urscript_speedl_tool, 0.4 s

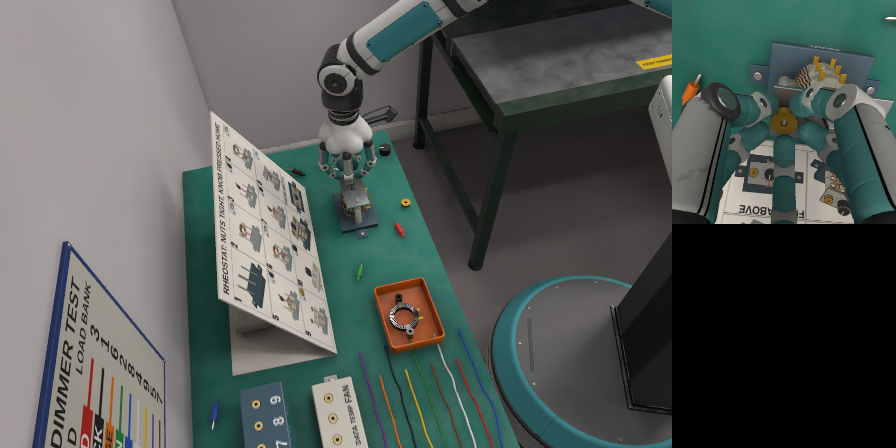R -32 789 767, 0 100 0, -56 0 -83, 25, tips 0 -20 147, 20 -6 147, 12 16 146, -12 16 146, -20 -6 147. Camera 884, -6 78 62, 100 7 0

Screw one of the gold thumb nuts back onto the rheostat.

speedl(in_tool([0.001, 0.000, 0.000, 0.00, 0.01, -1.95]), a=5)
rq_move(216)
set_thumb([0.000, 0.000, 0.000])
set_index([0.000, 0.000, 0.000])
set_middle([0.002, -0.002, -0.001])
set_ring([0.000, 0.000, 0.000])
set_little([0.000, 0.000, 0.000])
